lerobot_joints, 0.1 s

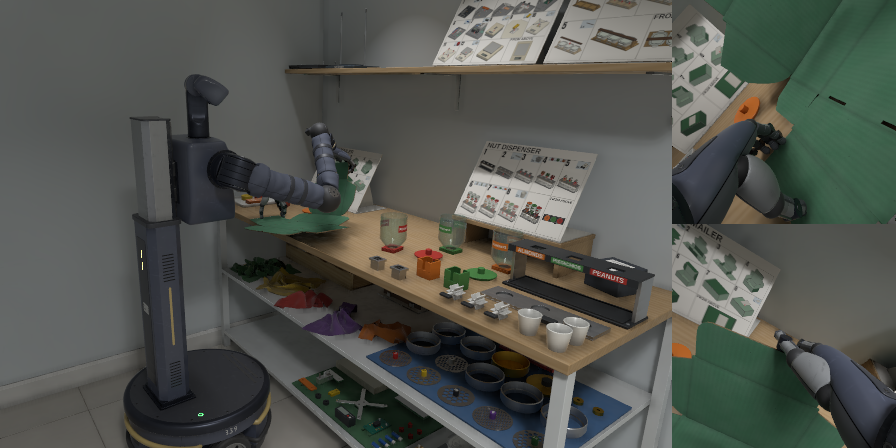R joints 68 13 -41 97 31 -103 54, 613 -45 998, 10 17 -98, 99 -7 9, 0, tips 65 95 80, 23 80 105, 5 84 111, -13 78 105, -31 69 91. L joints 21 48 -26 128 40 -80 28, 465 211 797, 1 0 -100, -95 31 -1, 79, tips 14 1 124, 21 -94 125, 5 -93 125, -12 -94 122, -28 -95 107. Torso joints 580. Base. Camera -692 -1657 1354, 61 75 -26, 78 -62 2
{"right_j1.pos": 67.7, "right_j2.pos": 13.3, "right_j3.pos": -41.2, "right_j4.pos": 96.8, "right_j5.pos": 31.2, "right_j6.pos": -102.7, "right_j7.pos": 53.9, "right_grip.pos": 0, "right_thumb_x.pos": 64.6, "right_thumb_y.pos": 95.4, "right_thumb_z.pos": 80.1, "right_index_x.pos": 22.9, "right_index_y.pos": 79.6, "right_index_z.pos": 104.9, "right_middle_x.pos": 5.2, "right_middle_y.pos": 83.9, "right_middle_z.pos": 111.2, "right_ring_x.pos": -12.8, "right_ring_y.pos": 78.4, "right_ring_z.pos": 105.2, "right_little_x.pos": -31.4, "right_little_y.pos": 68.9, "right_little_z.pos": 91.5, "left_j1.pos": 21.1, "left_j2.pos": 48.4, "left_j3.pos": -26.5, "left_j4.pos": 128.4, "left_j5.pos": 39.8, "left_j6.pos": -80.5, "left_j7.pos": 28.5, "left_grip.pos": 82, "left_thumb_x.pos": 13.9, "left_thumb_y.pos": 0.5, "left_thumb_z.pos": 124.0, "left_index_x.pos": 21.1, "left_index_y.pos": -93.6, "left_index_z.pos": 125.3, "left_middle_x.pos": 4.6, "left_middle_y.pos": -92.9, "left_middle_z.pos": 125.1, "left_ring_x.pos": -12.2, "left_ring_y.pos": -93.5, "left_ring_z.pos": 121.7, "left_little_x.pos": -27.7, "left_little_y.pos": -94.6, "left_little_z.pos": 107.2, "t1.pos": 580.5, "forward.pos": 0.0, "left.pos": 0.0, "turn_left.pos": 0.0}

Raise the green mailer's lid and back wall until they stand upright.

{"right_j1.pos": 74.2, "right_j2.pos": 13.8, "right_j3.pos": -45.0, "right_j4.pos": 100.1, "right_j5.pos": 40.3, "right_j6.pos": -110.9, "right_j7.pos": 60.5, "right_grip.pos": 0, "right_thumb_x.pos": 64.6, "right_thumb_y.pos": 95.4, "right_thumb_z.pos": 80.1, "right_index_x.pos": 22.9, "right_index_y.pos": 80.1, "right_index_z.pos": 104.9, "right_middle_x.pos": 5.2, "right_middle_y.pos": 83.8, "right_middle_z.pos": 111.2, "right_ring_x.pos": -12.8, "right_ring_y.pos": 78.4, "right_ring_z.pos": 106.2, "right_little_x.pos": -31.6, "right_little_y.pos": 67.1, "right_little_z.pos": 90.5, "left_j1.pos": 20.1, "left_j2.pos": 48.1, "left_j3.pos": -27.1, "left_j4.pos": 127.3, "left_j5.pos": 39.4, "left_j6.pos": -79.6, "left_j7.pos": 28.3, "left_grip.pos": 80, "left_thumb_x.pos": 17.7, "left_thumb_y.pos": -3.7, "left_thumb_z.pos": 124.8, "left_index_x.pos": 21.1, "left_index_y.pos": -93.0, "left_index_z.pos": 125.2, "left_middle_x.pos": 4.5, "left_middle_y.pos": -96.2, "left_middle_z.pos": 126.6, "left_ring_x.pos": -12.2, "left_ring_y.pos": -93.7, "left_ring_z.pos": 121.7, "left_little_x.pos": -27.8, "left_little_y.pos": -95.8, "left_little_z.pos": 107.0, "t1.pos": 578.9, "forward.pos": 0.1, "left.pos": 0.0, "turn_left.pos": 0.0}
